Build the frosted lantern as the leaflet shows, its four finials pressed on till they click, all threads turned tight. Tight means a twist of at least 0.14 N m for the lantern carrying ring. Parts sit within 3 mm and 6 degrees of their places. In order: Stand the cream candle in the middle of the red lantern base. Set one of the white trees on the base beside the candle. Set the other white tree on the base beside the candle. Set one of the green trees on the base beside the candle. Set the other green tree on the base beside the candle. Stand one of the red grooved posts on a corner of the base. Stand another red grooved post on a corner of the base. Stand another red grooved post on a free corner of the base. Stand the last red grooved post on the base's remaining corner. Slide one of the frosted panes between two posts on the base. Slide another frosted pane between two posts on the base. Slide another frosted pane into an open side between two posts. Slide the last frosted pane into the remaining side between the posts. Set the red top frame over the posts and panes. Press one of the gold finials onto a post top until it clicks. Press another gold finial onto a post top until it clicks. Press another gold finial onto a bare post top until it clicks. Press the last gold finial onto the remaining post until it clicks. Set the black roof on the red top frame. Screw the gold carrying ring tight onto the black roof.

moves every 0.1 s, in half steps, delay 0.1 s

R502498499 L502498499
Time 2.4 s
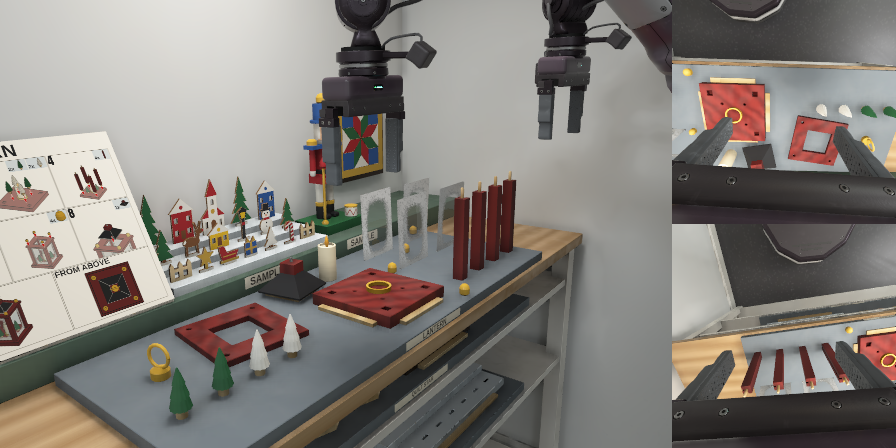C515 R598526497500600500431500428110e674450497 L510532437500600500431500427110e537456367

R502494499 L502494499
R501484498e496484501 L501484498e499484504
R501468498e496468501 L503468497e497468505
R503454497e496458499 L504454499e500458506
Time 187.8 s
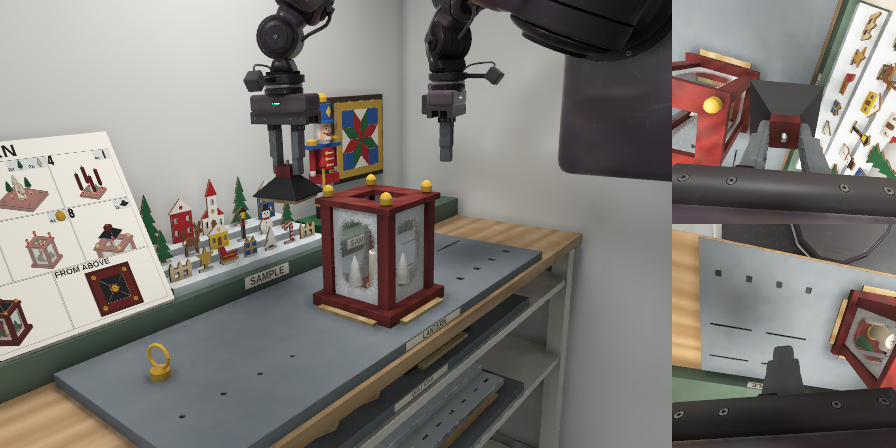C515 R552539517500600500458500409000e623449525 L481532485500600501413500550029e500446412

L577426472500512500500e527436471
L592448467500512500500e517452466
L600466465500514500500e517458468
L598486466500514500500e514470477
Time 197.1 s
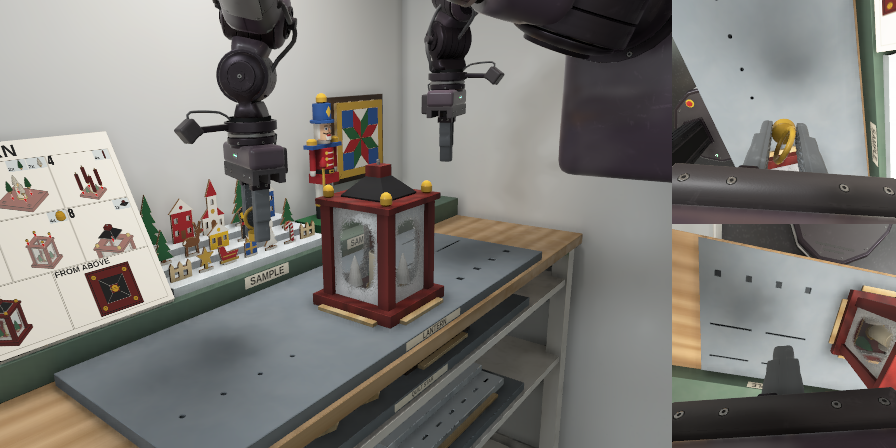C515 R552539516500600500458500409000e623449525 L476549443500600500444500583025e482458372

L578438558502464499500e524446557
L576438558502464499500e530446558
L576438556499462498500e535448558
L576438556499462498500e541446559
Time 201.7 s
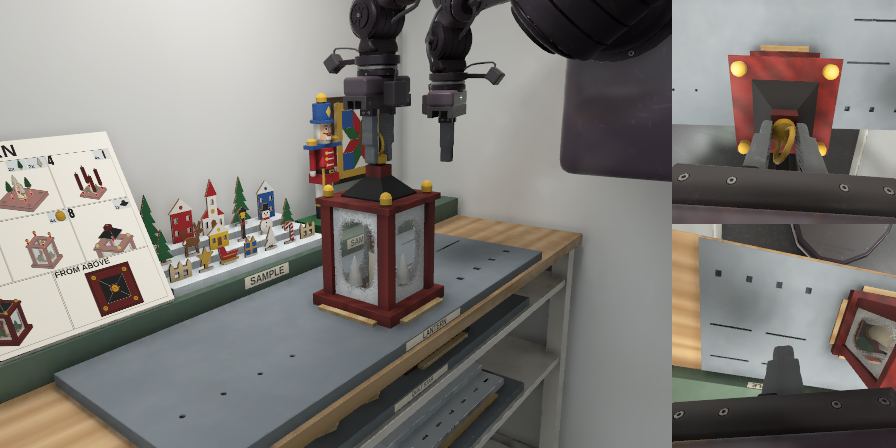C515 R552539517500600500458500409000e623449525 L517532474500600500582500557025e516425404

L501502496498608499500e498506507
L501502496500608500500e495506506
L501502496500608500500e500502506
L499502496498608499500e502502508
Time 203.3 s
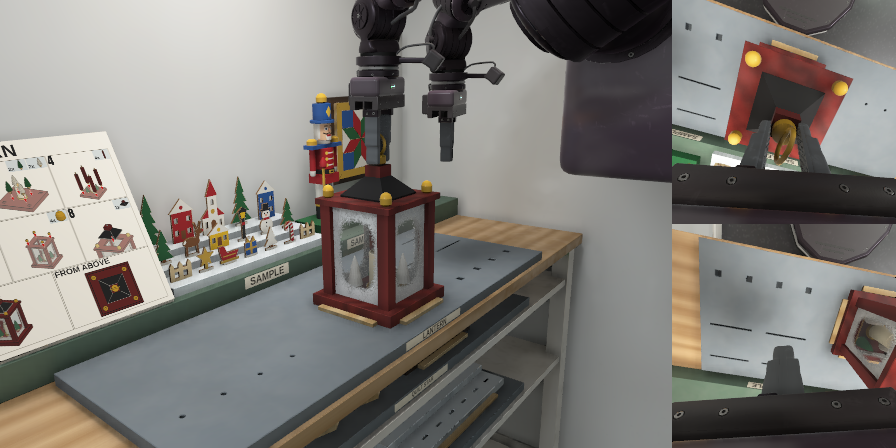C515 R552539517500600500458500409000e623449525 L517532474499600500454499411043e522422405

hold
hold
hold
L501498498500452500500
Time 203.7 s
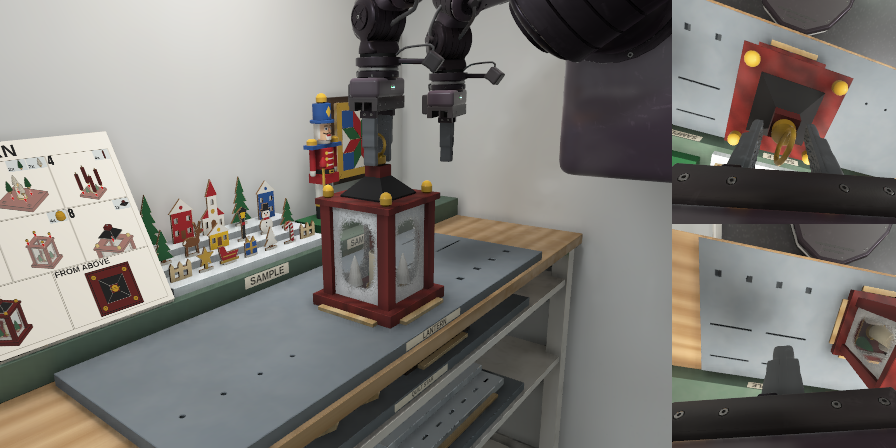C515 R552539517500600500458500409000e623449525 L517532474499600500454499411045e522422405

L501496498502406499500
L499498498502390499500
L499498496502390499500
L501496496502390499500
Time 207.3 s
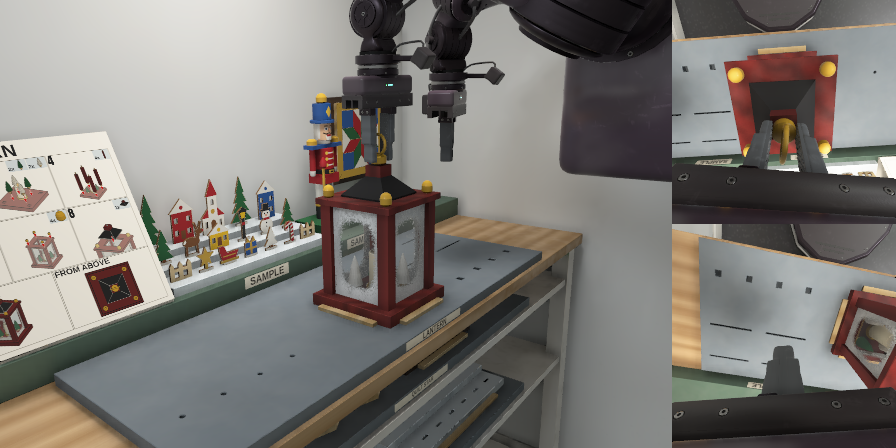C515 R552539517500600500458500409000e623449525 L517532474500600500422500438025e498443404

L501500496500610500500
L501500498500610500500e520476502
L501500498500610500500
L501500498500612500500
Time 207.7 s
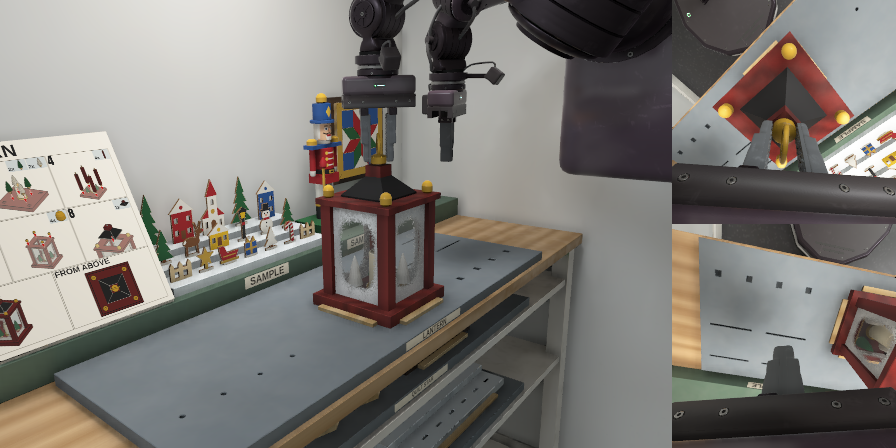C515 R552539517500600500458500409000e623449525 L517532474500600500401500516025e502437404

L499500498500610500500e524476503
L499500496500610500500
L501500496500612500500
L501500498500610500500e526478504
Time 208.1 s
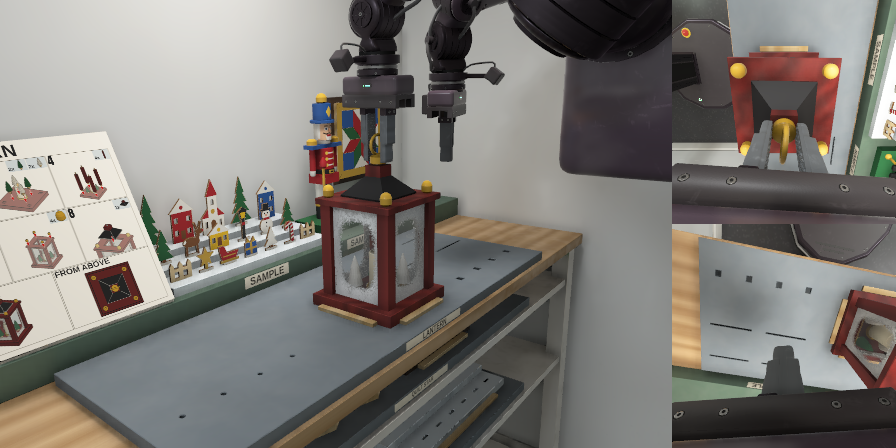C515 R552539517500600500458500409000e623449525 L517532474500600501446500584025e506432403

L501500498500610500500
L501500496500610500500
L499500496500610500500e533480506
L499500498498612501500
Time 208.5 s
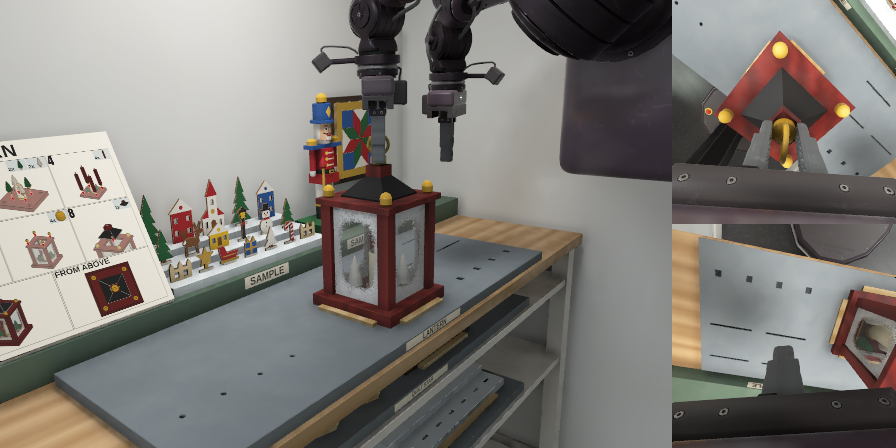C515 R552539517500600500458500409000e623449525 L517532474500600501527499596025e513427403

L501500498498610501500e517492507
L501500496500610500500e497504505
L501500496500610500500e497504503
L499500496500612500500e504500505
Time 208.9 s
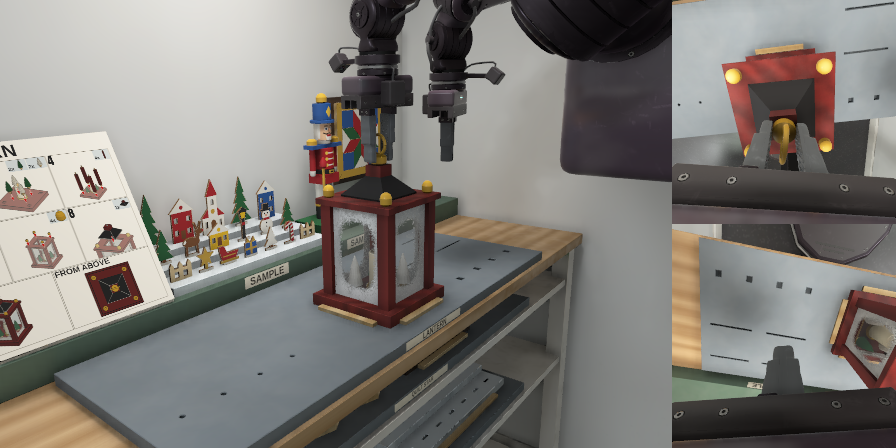C515 R552539517500600500458500409000e623449525 L517532474500600500590500544025e515425404

L501500498500610500500e502502508
L501500498500610500500e500504506
L501500498500610500500e504502507
L501500496500610500500e504502507
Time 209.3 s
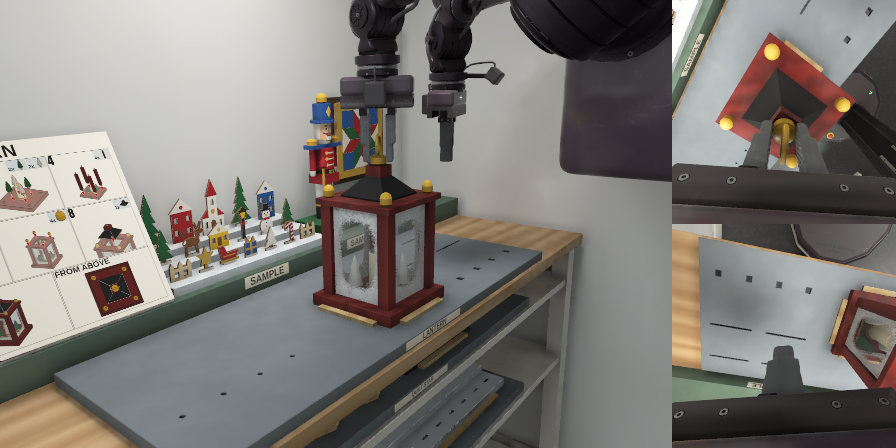C515 R552539517500600500458500409000e623449525 L517532474500600500593500463025e516425404

L501500496500612500500e500504506
L499500496500612500500e495506506
L499500498500610500500e500504506
L501500498500610500500e502502508
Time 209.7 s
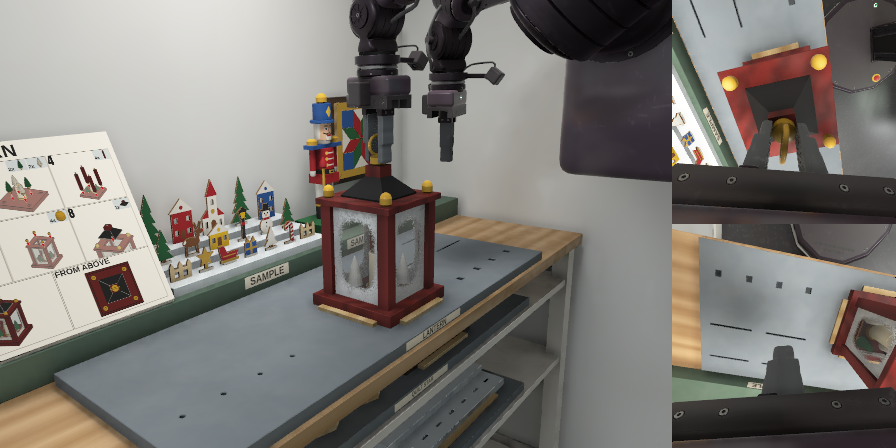C515 R552539517500600500458500409000e623449525 L517532474500600500533500406025e516425404

L501500498500612500500
L501500498500604500519
L501500496500564500500
L499500496500522500500
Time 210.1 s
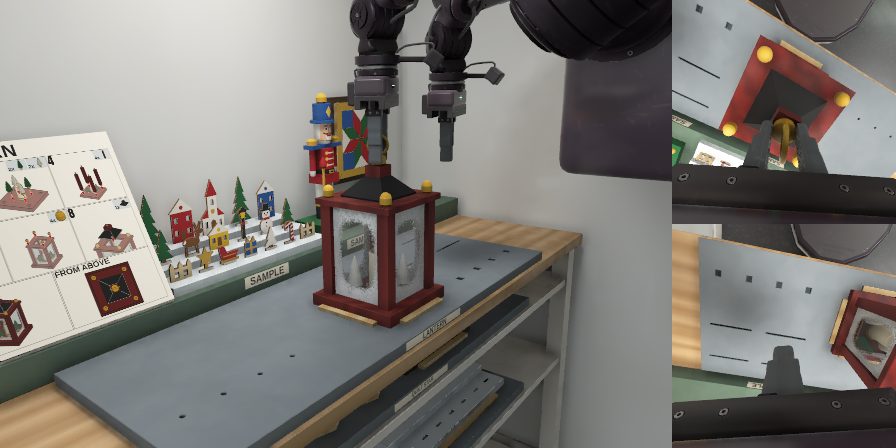C515 R552539517500600500458500409000e623449525 L517532474500600500458500409025e519423404

hold
hold
hold
L501498498
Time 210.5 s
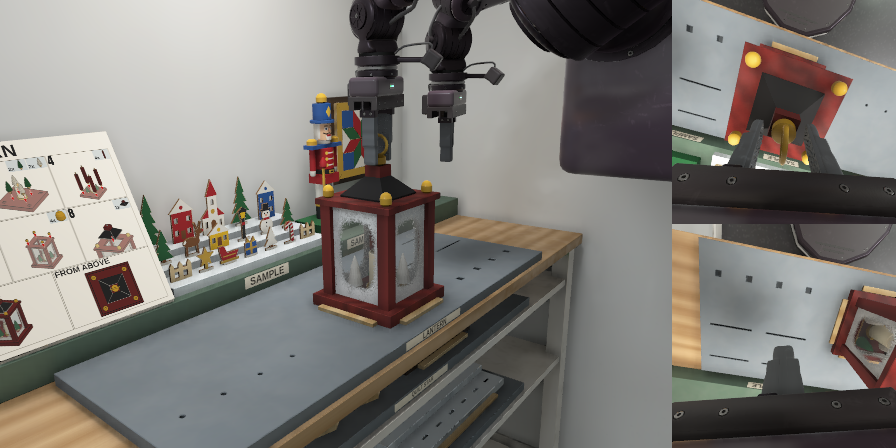C515 R552539517500600500458500409000e623449525 L517532474500600500454500411044e520423404

hold
hold
L499498498500454500500
L501498498500408500500
L501500496500394500500
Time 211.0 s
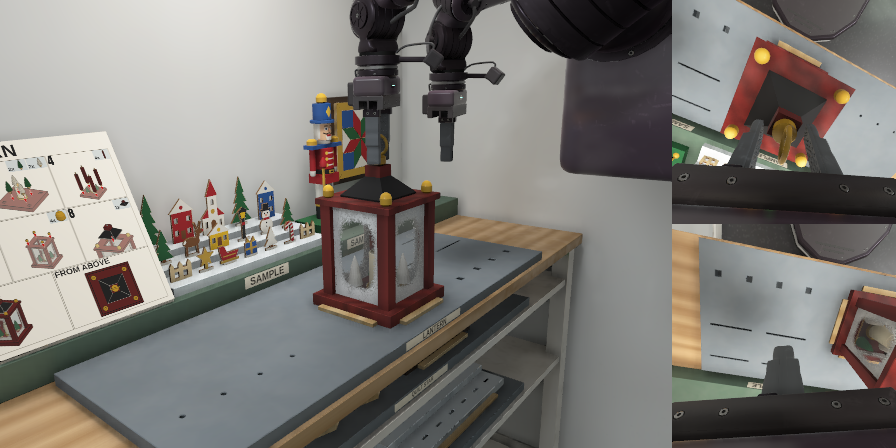C515 R552539517500600500458500409000e623449525 L517532474500600500487500401044e516425404

L499498496500394500500
L501498496501394502500
L501498498501392502500
L501498498500392500500
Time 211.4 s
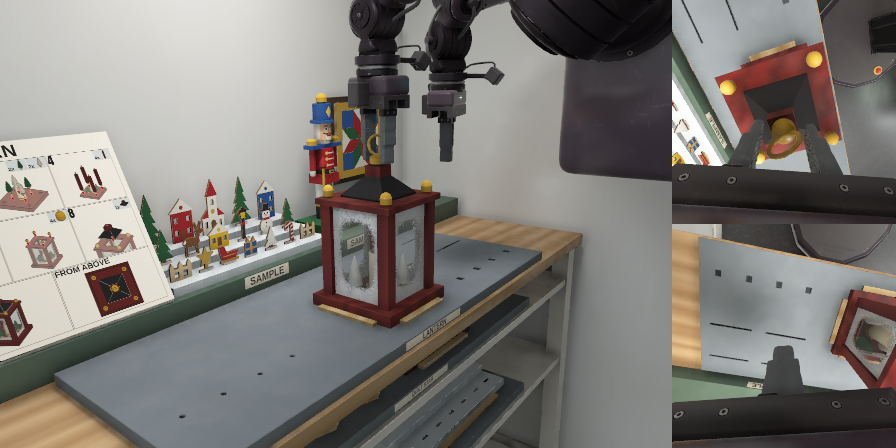C515 R552539517500600500458500409000e623449525 L517532474500600500563500423044e509430404

L501498498500394500500
L501500496500394500500
L499500496501392502500e480524502
L501500498501392502500
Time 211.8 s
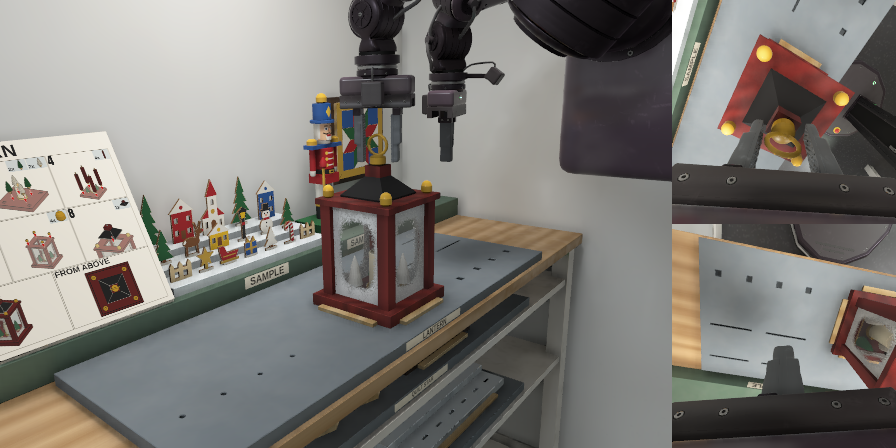C515 R552539517500600500458500409000e623449525 L517532474500600499600500493044e504435404

L501498498501394502500
L501498498500394500500
L501500498502392499500e482524503
L501500496500392500500
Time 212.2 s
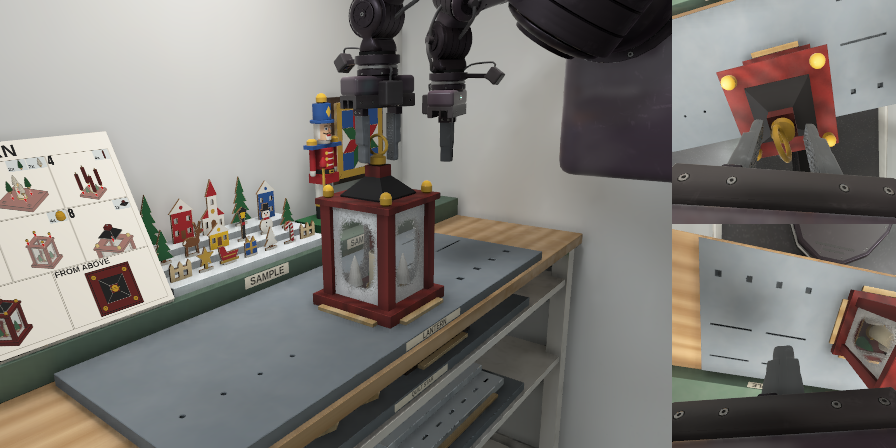C515 R552539517500600500458500409000e623449525 L517532474500600500573500569044e499441404

L501498496500394500500e497508503
L501498498501394502500
L501498498501392502500e503500503
L499500496500392500500e501500504
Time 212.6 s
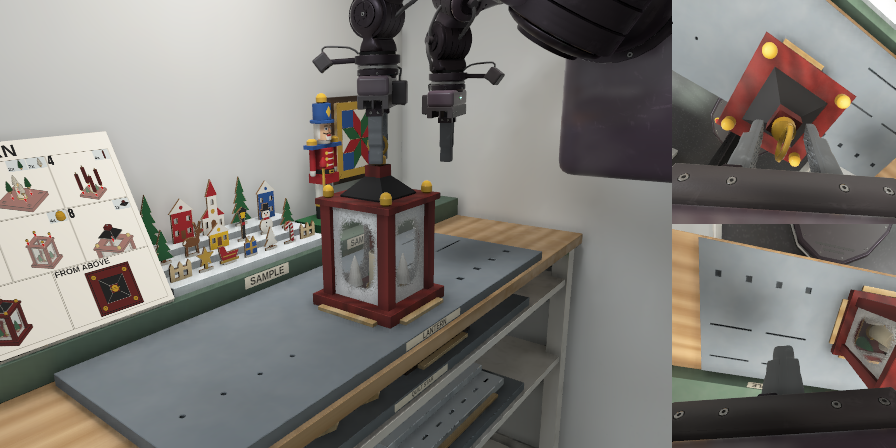C515 R552539517500600500458500409000e623449525 L517532474500600500500500600044e498442404

L499500496500392500500e503498503
L499500498500392500500e499504504
L501498498500394500500e503500503
L501498496500394500500e499502502
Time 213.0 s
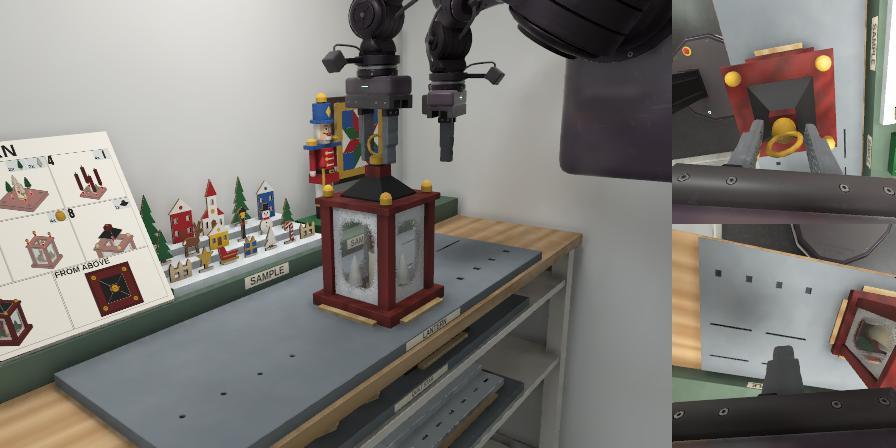C515 R552539517500600500458500409000e623449525 L517532474500600500427500568044e499442404

L501498496501392502500e501500504
L501498498501392502500e499504504
L501500498500392500500e503500503
L499500496500392500500e499504502
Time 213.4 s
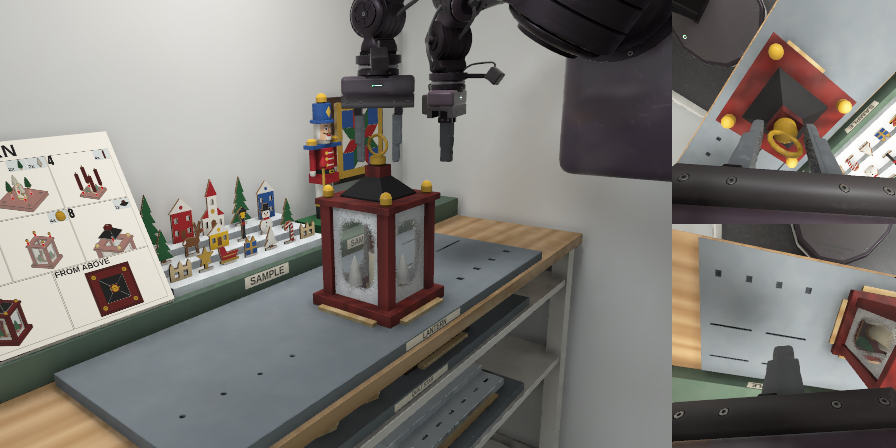C515 R552539517500600500458500409000e623449525 L517532474500600500400500493044e499442404

L499498496500400500460
L501498498502438499460
L501500498502480499460
L501500496500498500500
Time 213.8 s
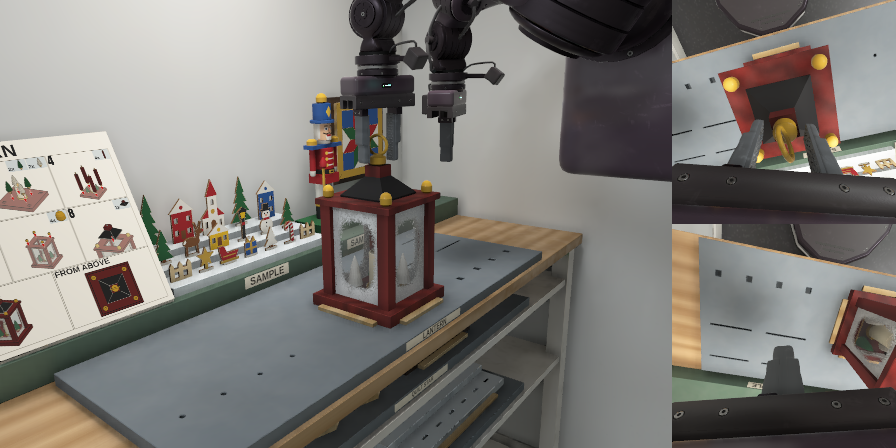C515 R552539517500600500458500409000e623449525 L517532474500600500415500448044e497444404

hold
L501498498500500500464
hold
hold
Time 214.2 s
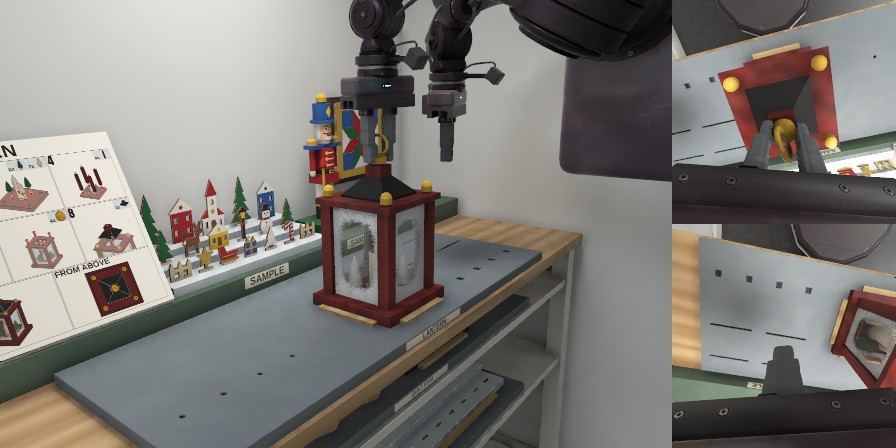C515 R552539517500600500458500409000e623449525 L517532474500600500415500448025e497444405

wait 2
L501498496500546500500e511488501
L501498496500592500500
L501498498500606500500e517476501
L499498498500606500500
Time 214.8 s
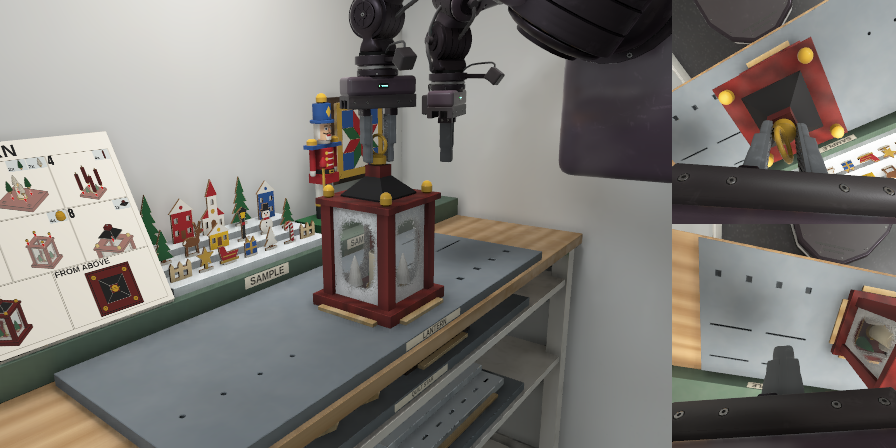C515 R552539517500600500458500409000e623449525 L517532474500600500401500489025e500440404

L501500498500608500500
L501500496500608500500e521476500
L501498496500606500500
L501498498500606500500
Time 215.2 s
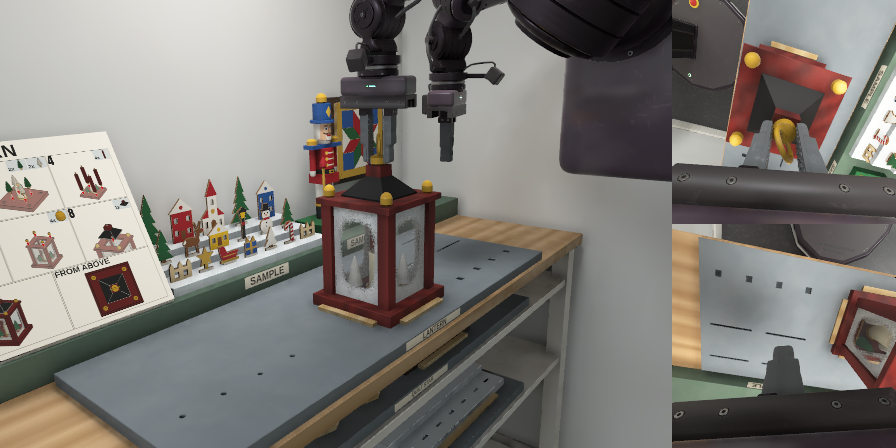C515 R552539517500600500458500409000e623449525 L517532474500600500424500565025e504435404

L501500498499608498500e526478503
L499500496499608498500
L501500496500608500500
L501498498500608500500e529478506
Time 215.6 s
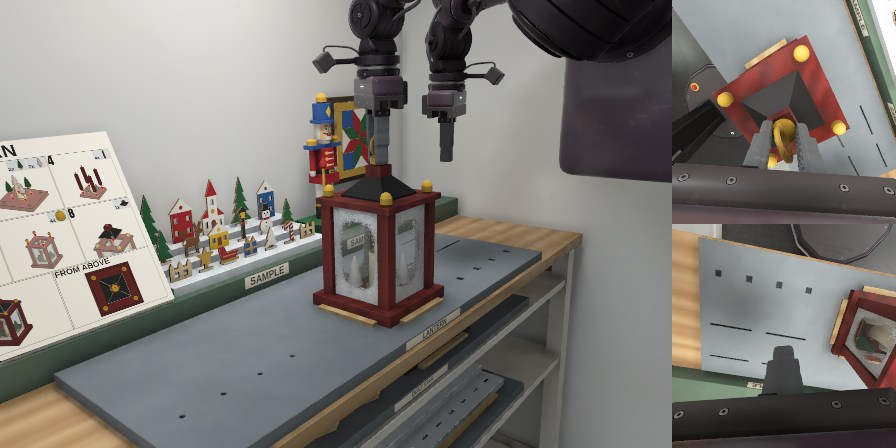C515 R552539517500600500458500409000e623449525 L517532474500600500496500600025e509430403

L501500498500608500500
L501500498500606500500
L501500496500606500500e518490505
L501500496500608500500e506498505
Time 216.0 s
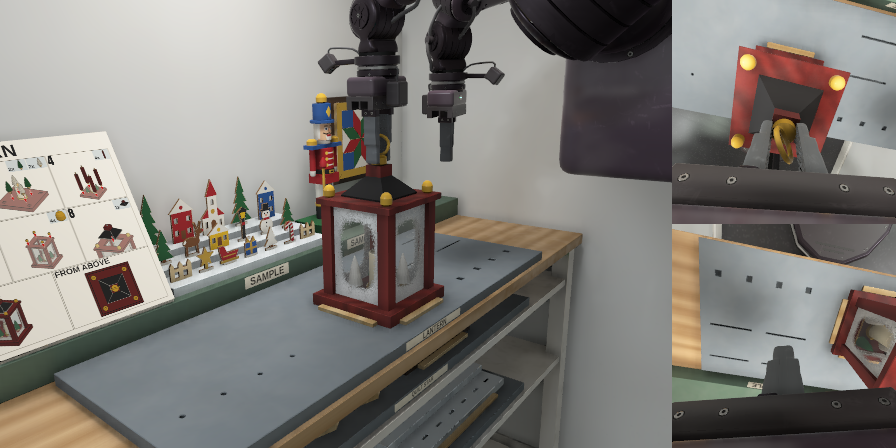C515 R552539517500600500458500409000e623449525 L517532474500600500570500572025e515426404

L499500496500608500500e504500507
L499500496500606500500e502502506
L501500496500608500500e500506506
L501500498498608501500e500504506
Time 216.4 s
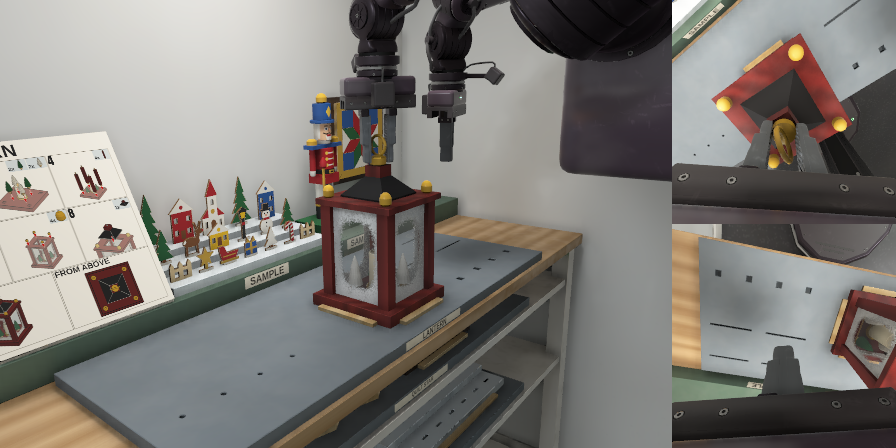C515 R552539517500600500458500409000e623449525 L517532474500600500600500498025e515425404

L501500498498608501500e502504508
L501500496500608500500e502502506
L501500496500608500500e503500503
L499500496500606500500e502502506
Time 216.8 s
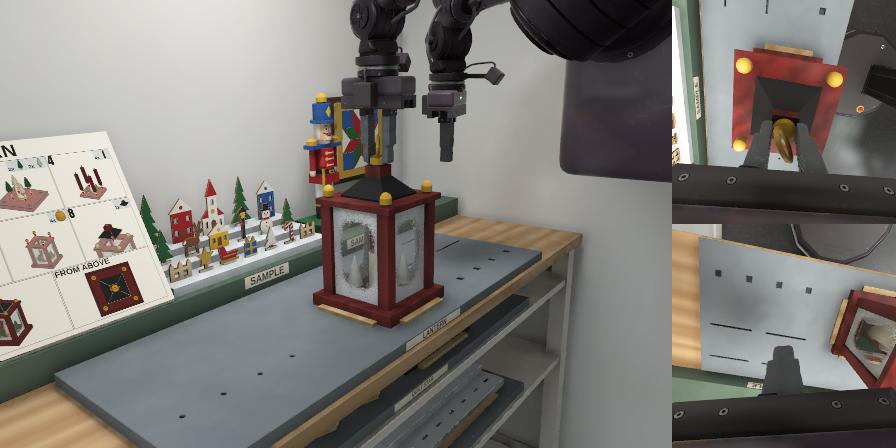C515 R552539517500600500458500409000e623449525 L517532474500600500566500425025e516425404

L499500498500606500500e497506505
L499500498500608500500
L499500498498608501500
L501500496498600501520
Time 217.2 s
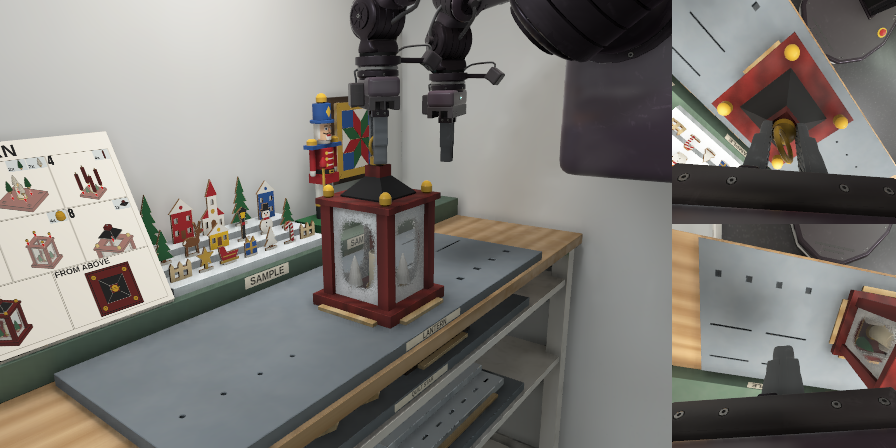C515 R552539517500600500458500409000e623449525 L517532474500600500491500400025e519424404

L501500496500562500500
L499500498500522500500
hold
hold
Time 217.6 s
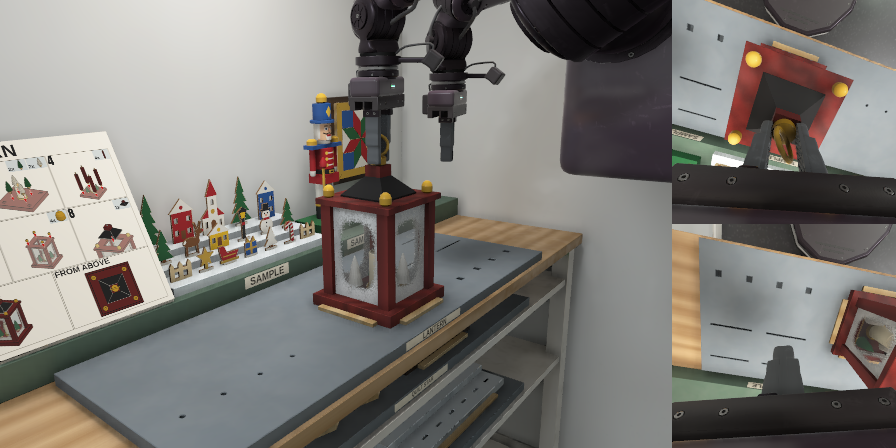C515 R552539517500600500458500409000e623449525 L517532474500600500454500411036e521422405

L501498496
hold
hold
hold
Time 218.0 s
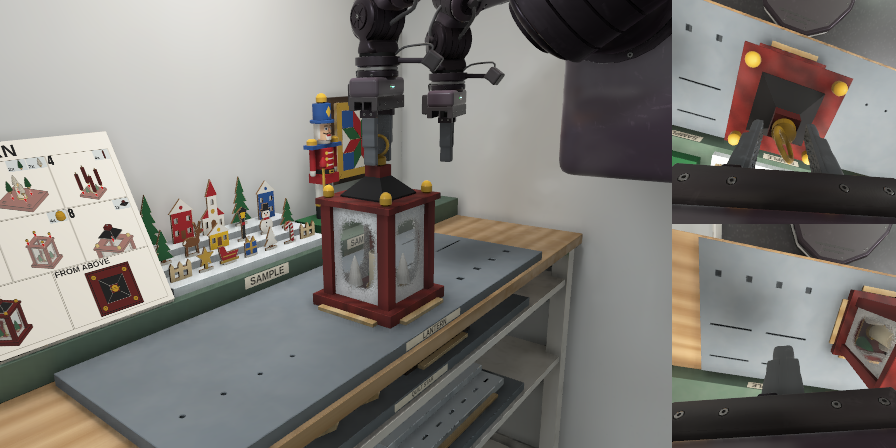C515 R552539517500600500458500409000e623449525 L517532474499600500454500411045e521422405

L501498498500452500500
L501498498500404500500
L499498498502390499500
L499498496502390499500
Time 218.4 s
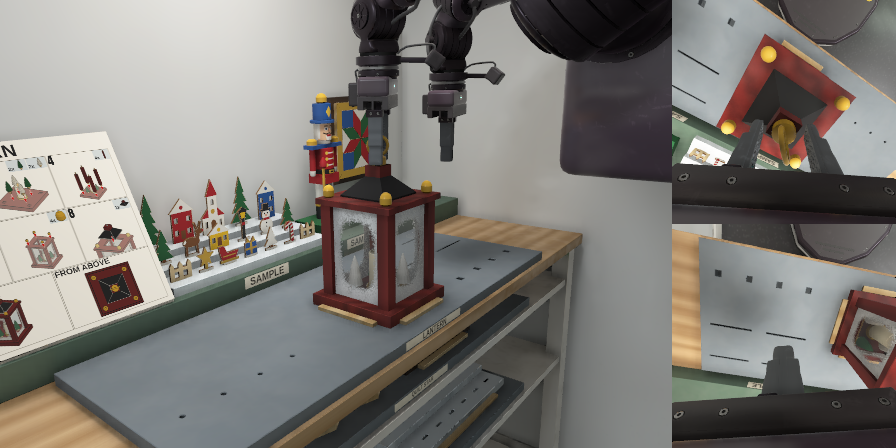C515 R552539517500600500458500409000e623449525 L517532474500600500499500400045e516425404

L501498496500388500500
L501498498500388500500
L501500498500388500500
L501500498500388500500
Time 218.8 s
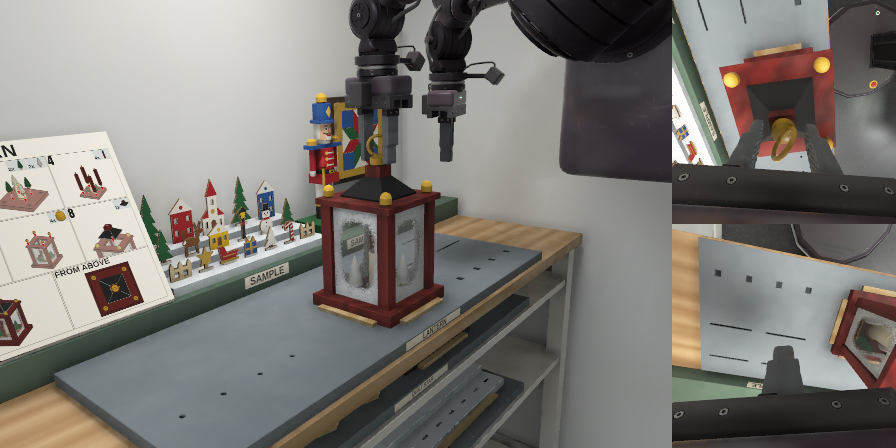C515 R552539517500600500458500409000e623449525 L517532474500600500574500433045e508431404

L501498496501390502500
L501498496501388502500e478524505
L501500498500388500500
L499500498500390500500
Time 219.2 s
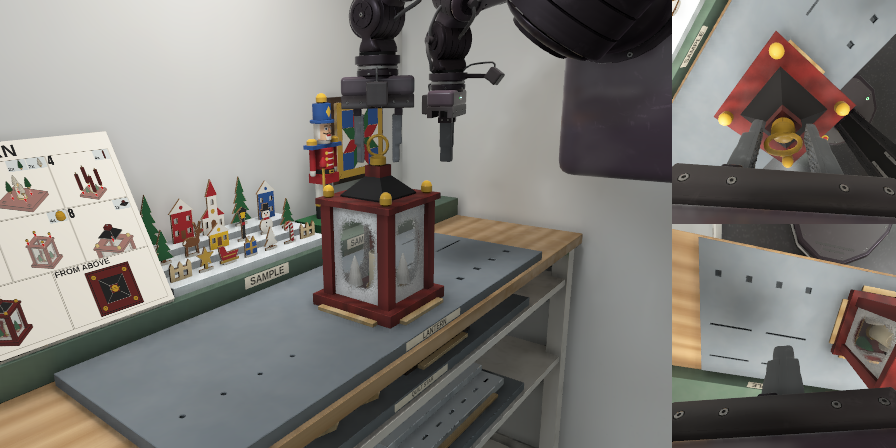C515 R552539517500600500458500409000e623449525 L517532474500600500599500512045e503436404

L501500496500390500500
L501498496501388502500e485522505
L501498498501388502500
L501498498500396500460e497508505
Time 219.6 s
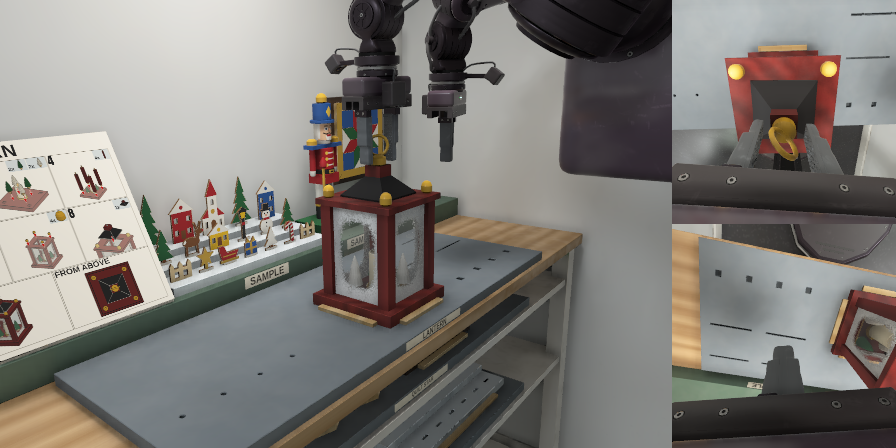C515 R552539517500600500458500409000e623449525 L517532474500600500556500583045e498442404

L501500498500436500460
L501500496500478500460
L501498498e504496501
L499498498500500500460
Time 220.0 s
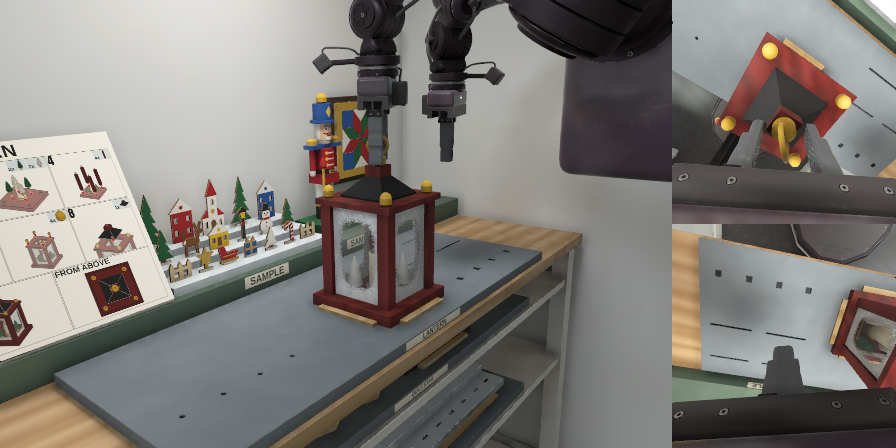C515 R552539517500600500458500409000e623449525 L517532474500600500520500598034e499441404

hold
hold
hold
L501498496502540499500
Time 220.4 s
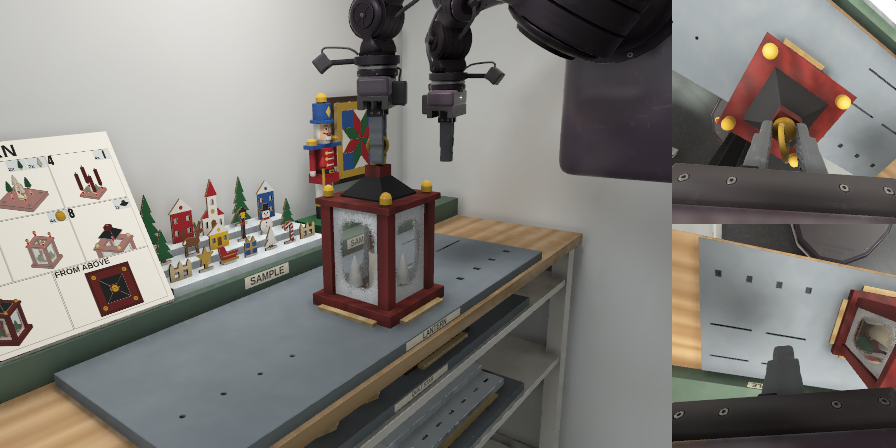C515 R552539517500600500458500409000e623449525 L517532474500600500520500598025e499441404

L501498496502582499500
L501498498500596500500
L501500498500596500500e520476504
L499500498500596500500
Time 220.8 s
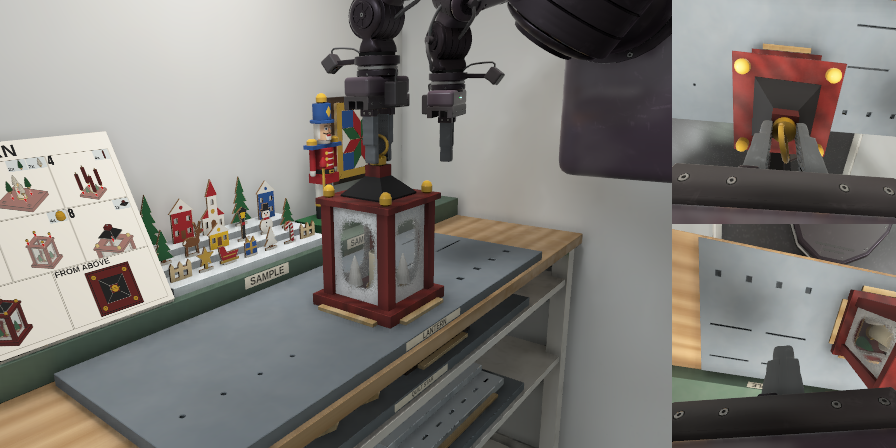C515 R552539517500600500458500409000e623449525 L517532474500600500577500564025e502437404

L501500496500598500500
L501500496500596500500
L499500498500596500500
L499500498499598498500e526480503
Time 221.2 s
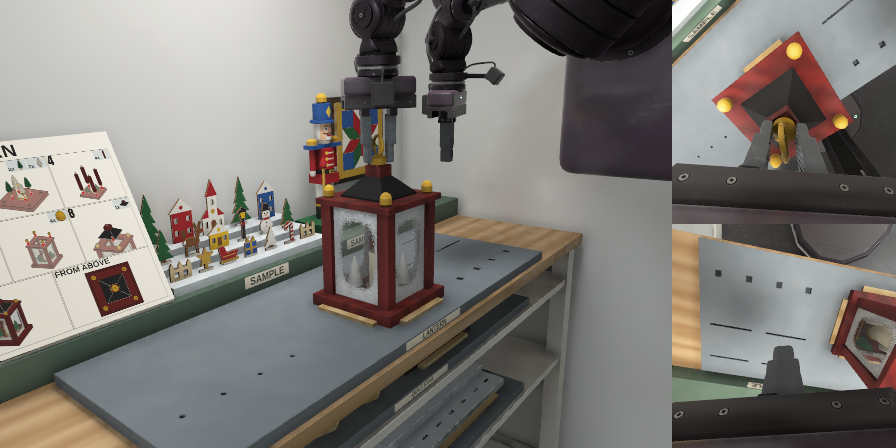C515 R552539517500600500458500409000e623449525 L517532474500600500600500496025e507432404

L501500496499594498500
L501500496500572500500
L501500498500552500500
L501500498499542498500
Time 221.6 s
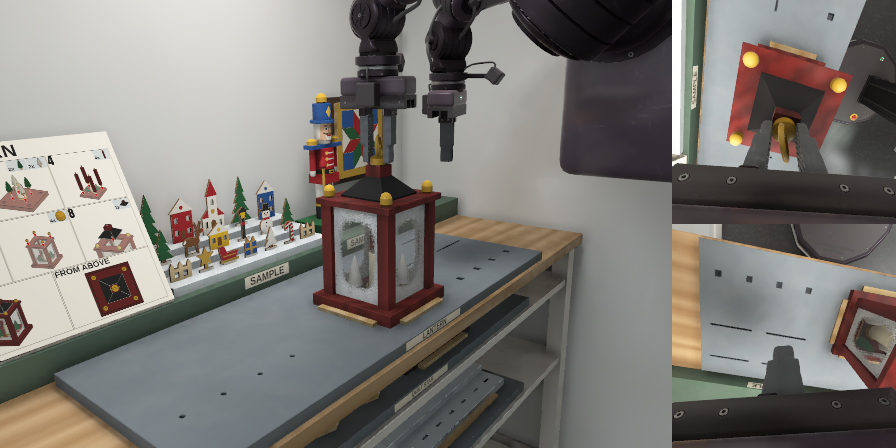C515 R552539517500600500458500409000e623449525 L517532474500600500582500443025e511428404

L501500498500540500500
L501500496500542500500
L501500496499542498500
L501500498500542500500
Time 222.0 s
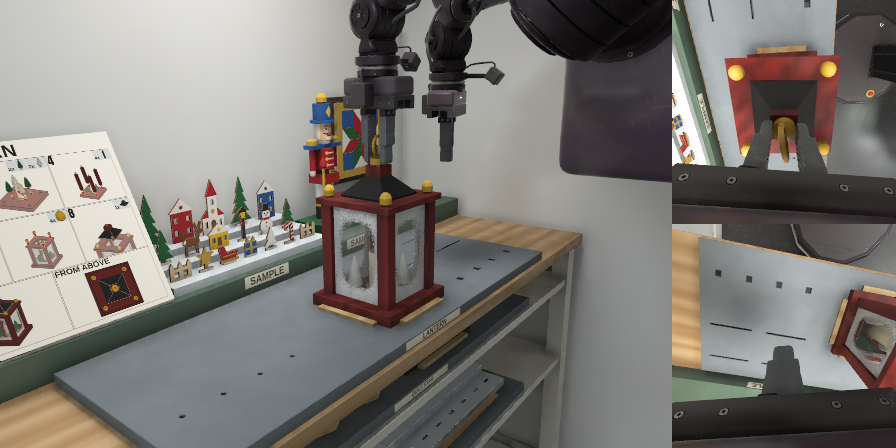C515 R552539517500600500458500409000e623449525 L517532474500600500561500421025e513427404

L501500498500542500500
L501500498500542500500
L501500496500540500500
L499500496500524500500
